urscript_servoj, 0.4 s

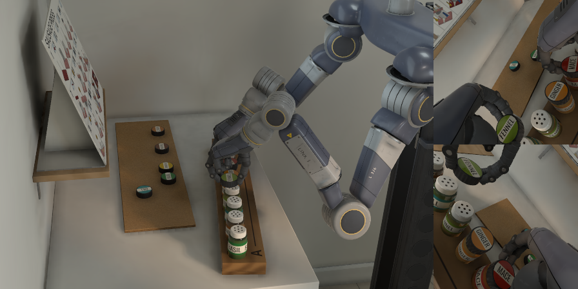R joints 19 37 -61 114 13 -98 33, 442 -27 965, 2 -4 -100, 95 31 0, 39, tips 17 18 125, 24 71 125, 7 72 124, -10 43 56, -22 41 51. L joints 21 36 -26 111 32 -105 -8, 476 132 1014, 0 0 -100, -83 55 0, 34, tips 14 -22 124, 24 -71 125, 5 -71 125, -10 -43 56, -22 -41 51. Torso joints 611. Base. Camera 759 1364 1772, -17 -87 -47, -98 18 3
servoj([0.3309, 0.6434, -1.0672, 1.9854, 0.2304, -1.7122, 0.5834]) # right
rq_move(151) # right
set_thumb([0.017, 0.018, 0.125]) # right
set_index([0.024, 0.071, 0.125]) # right
set_middle([0.007, 0.072, 0.124]) # right
set_ring([-0.010, 0.043, 0.056]) # right
set_little([-0.022, 0.041, 0.051]) # right
servoj([0.3616, 0.6260, -0.4570, 1.9362, 0.5665, -1.8325, -0.1465]) # left
rq_move(164) # left
set_thumb([0.014, -0.022, 0.124]) # left
set_index([0.024, -0.071, 0.125]) # left
set_middle([0.005, -0.071, 0.125]) # left
set_ring([-0.010, -0.043, 0.056]) # left
set_little([-0.022, -0.041, 0.051]) # left
set_torso([0.611])
set_base([0.000, 0.000, 0.0000])

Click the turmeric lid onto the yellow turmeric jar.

servoj([0.3351, 0.7284, -0.9754, 1.9516, 0.3276, -1.7372, 0.5288]) # right
rq_move(97) # right
set_thumb([0.016, 0.009, 0.125]) # right
set_index([0.024, 0.083, 0.126]) # right
set_middle([0.007, 0.083, 0.125]) # right
set_ring([-0.010, 0.042, 0.059]) # right
set_little([-0.022, 0.040, 0.054]) # right
servoj([0.3405, 0.6249, -0.4672, 1.9381, 0.5520, -1.8278, -0.1245]) # left
rq_move(203) # left
set_thumb([0.018, -0.060, 0.109]) # left
set_index([0.021, -0.049, 0.118]) # left
set_middle([0.005, -0.052, 0.118]) # left
set_little([-0.021, -0.041, 0.051]) # left
set_base([0.000, 0.000, 0.0002])
